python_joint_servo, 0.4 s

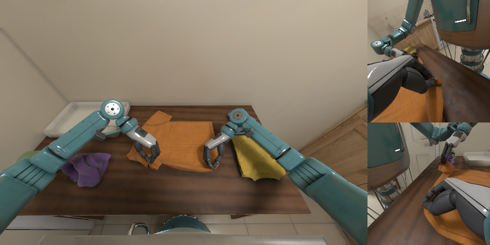R joints 46 28 -46 79 100 -100 -36, 352 -126 853, -71 0 -71, 0 100 0, 0, tips 16 46 121, 23 56 125, 3 53 124. L joints 47 38 -45 102 97 -92 -43, 359 137 898, -34 0 -94, 16 98 -6, 0, tips 18 -45 121, 21 -59 125, 5 -53 123. Torso joints 301. Base. Head 0 49. Camera 149 0 1354, 66 0 -75, 0 -100 0
right.servo_j([0.800, 0.485, -0.811, 1.370, 1.741, -1.738, -0.631])
right.gripper.move(0.000)
right.move_thumb(0.016, 0.046, 0.121)
right.move_index(0.023, 0.056, 0.125)
right.move_middle(0.003, 0.053, 0.124)
left.servo_j([0.820, 0.664, -0.781, 1.781, 1.694, -1.603, -0.756])
left.gripper.move(0.000)
left.move_thumb(0.018, -0.045, 0.121)
left.move_index(0.021, -0.059, 0.125)
left.move_middle(0.005, -0.053, 0.123)
torso.move(0.301)
base.move(0.000, 0.000, 0.000)
head.move(-0.001, 0.849)

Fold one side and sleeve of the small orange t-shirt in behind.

right.servo_j([0.799, 0.495, -0.830, 1.376, 1.750, -1.720, -0.637])
right.move_thumb(0.020, 0.073, 0.106)
right.move_index(0.019, 0.032, 0.113)
right.move_middle(0.004, 0.044, 0.119)
left.servo_j([0.728, 0.713, -0.784, 1.881, 1.666, -1.545, -0.747])
left.move_thumb(0.020, -0.072, 0.106)
left.move_index(0.019, -0.034, 0.113)
left.move_middle(0.005, -0.046, 0.119)
head.move(0.001, 0.850)
